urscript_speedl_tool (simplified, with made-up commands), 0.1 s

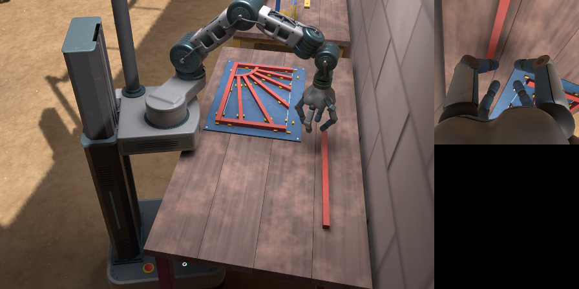R 337 893 1125, -1 100 0, -83 -1 56, 50, tips 0 -34 157, 34 0 158, 0 34 157, -34 0 157. Base. Camera 980, 0 66 75, 100 0 0

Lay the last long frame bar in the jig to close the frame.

speedl(in_tool([0.170, -0.172, 0.027, 0.00, 0.03, 0.54]), a=5)
rq_move(176)
set_thumb([0.000, 0.000, 0.000])
set_index([0.000, 0.000, 0.000])
set_middle([0.000, 0.000, 0.000])
set_ring([0.000, 0.000, 0.000])
set_base([0.000, 0.000, 0.00])
